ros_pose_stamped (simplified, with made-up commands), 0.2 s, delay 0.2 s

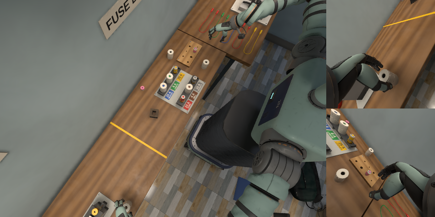R 426 -298 152, 0 0 -100, 99 16 0, 47, tips 12 10 105, 18 69 106, 3 69 106. L 388 658 58, 0 0 -100, -95 32 0, 47, tips 13 -9 105, 18 -70 106, 3 -69 105. Base. Camera 370 397 860, 14 -27 -95, -86 -51 2
right_pose: {position: {x: 0.4258, y: -0.2977, z: 0.1515}, orientation: {x: -0.650, y: -0.760, z: -0.001, w: 0.001}}
right_gripper: {position: 0.0468}
right_thumb: {thumb_x: 0.0122, thumb_y: 0.0098, thumb_z: 0.1047}
right_index: {index_x: 0.0179, index_y: 0.0690, index_z: 0.1058}
right_middle: {middle_x: 0.0031, middle_y: 0.0693, middle_z: 0.1056}
left_pose: {position: {x: 0.3884, y: 0.6585, z: 0.0582}, orientation: {x: -0.585, y: 0.811, z: -0.001, w: 0.002}}
left_gripper: {position: 0.0474}
left_thumb: {thumb_x: 0.0129, thumb_y: -0.0094, thumb_z: 0.1047}
left_index: {index_x: 0.0178, index_y: -0.0696, index_z: 0.1056}
left_middle: {middle_x: 0.0031, middle_y: -0.0693, middle_z: 0.1054}
base: {forward: 0.0000, left: 0.0000, turn_left: 0.000}

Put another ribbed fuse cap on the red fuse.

right_pose: {position: {x: 0.4259, y: -0.2974, z: 0.1516}, orientation: {x: -0.650, y: -0.760, z: -0.001, w: 0.001}}
right_gripper: {position: 0.0470}
right_thumb: {thumb_x: 0.0122, thumb_y: 0.0095, thumb_z: 0.1047}
right_index: {index_x: 0.0179, index_y: 0.0692, index_z: 0.1058}
right_middle: {middle_x: 0.0032, middle_y: 0.0693, middle_z: 0.1056}
left_pose: {position: {x: 0.3885, y: 0.6581, z: 0.0425}, orientation: {x: -0.585, y: 0.811, z: -0.001, w: 0.002}}
left_gripper: {position: 0.0356}
left_thumb: {thumb_x: 0.0130, thumb_y: -0.0154, thumb_z: 0.1047}
left_index: {index_x: 0.0178, index_y: -0.0628, index_z: 0.1056}
left_middle: {middle_x: 0.0032, middle_y: -0.0621, middle_z: 0.1054}
base: {forward: 0.0001, left: 0.0000, turn_left: 0.000}
